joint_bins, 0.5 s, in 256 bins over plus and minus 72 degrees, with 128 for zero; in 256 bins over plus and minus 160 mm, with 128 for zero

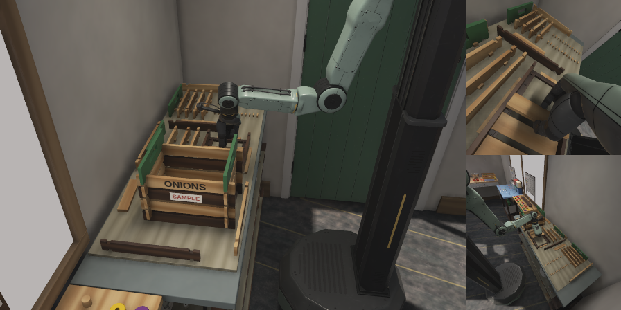R joints -10 9 89 -23 -99 101, 547 12 74, 8 25 -96, -6 -96 -26, 16, tips 19 32 148, 20 81 150, 8 52 79, -13 46 71. Torso joints 836. Base. Camera 346 1273 948, 10 -81 -58, -99 -12 -1

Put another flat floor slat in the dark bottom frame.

127 126 127 127 134 131 3 128 128 128 128 128 128 128 128 128 128 128 128 128 128 128 128
